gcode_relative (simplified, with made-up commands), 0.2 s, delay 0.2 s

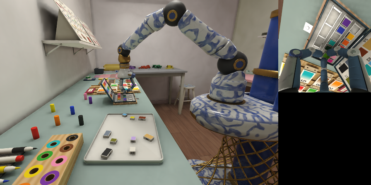R 556 -216 41, 0 0 -100, 99 10 0, 15, tips 0 -14 131, 15 6 132, -15 6 132. Base. Camera 503 592 277, -4 -96 -29, -100 4 0

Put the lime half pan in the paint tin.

G91 G1 X0.4 Y-1.3 Z-2.1 A0.0 B0.0 C0.0 S0.0
